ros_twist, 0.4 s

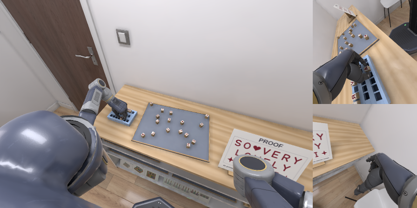R 334 -443 257, 0 0 -100, 68 -73 0, 72, tips 15 -12 123, 15 106 124, 6 44 75, -10 40 66, -22 39 60. L 399 490 47, 0 0 -100, -20 98 0, 14, tips 15 -26 125, 15 -66 126, 7 -45 69, -10 -42 60, -22 -40 55. Base. Head 32 47. Camera 101 44 700, 58 36 -73, 53 -85 0

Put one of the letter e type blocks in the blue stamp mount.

right_twist: {linear: {x: 0.000, y: 0.000, z: 0.000}, angular: {x: 0.00, y: 0.00, z: 0.00}}
right_gripper: {position: 0.072}
right_thumb: {thumb_x: 0.000, thumb_y: 0.000, thumb_z: 0.000}
right_index: {index_x: 0.000, index_y: 0.000, index_z: 0.000}
right_middle: {middle_x: 0.000, middle_y: 0.000, middle_z: 0.000}
right_ring: {ring_x: 0.000, ring_y: 0.000, ring_z: 0.000}
right_little: {little_x: 0.000, little_y: 0.000, little_z: 0.000}
left_twist: {linear: {x: 0.000, y: -0.002, z: 0.037}, angular: {x: 0.00, y: 0.00, z: 0.00}}
left_gripper: {position: 0.012}
left_thumb: {thumb_x: 0.000, thumb_y: 0.000, thumb_z: 0.000}
left_index: {index_x: 0.000, index_y: 0.000, index_z: 0.000}
left_middle: {middle_x: 0.001, middle_y: -0.001, middle_z: 0.004}
left_ring: {ring_x: 0.000, ring_y: 0.005, ring_z: 0.009}
left_little: {little_x: 0.000, little_y: 0.002, little_z: 0.003}
cmd_vel: {linear: {x: 0.000, y: 0.000}, angular: {z: 0.000}}
head: {pan: 0.00, tilt: 0.00}
